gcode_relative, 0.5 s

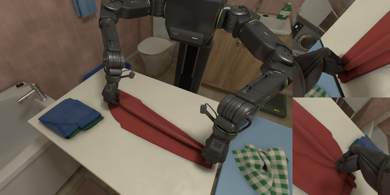R 609 -101 27, -27 -1 -96, 96 5 -27, 0, tips 13 32 105, 18 44 106, 2 43 106, -11 39 102, -23 40 92. L 620 328 28, -27 -1 -96, -96 -5 27, 0, tips 9 -39 103, 19 -42 105, 2 -46 107, -10 -39 102, -23 -40 92. Base. Camera 923 292 540, -57 -41 -71, -57 82 -2

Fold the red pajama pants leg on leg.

T1 G91 G1 X0.5 Y-0.1 Z-2.0 A0.0 B-0.3 C0.0 S0.0
T2 G91 G1 X0.7 Y-0.4 Z-1.4 A-0.1 B-0.6 C0.0 S0.0
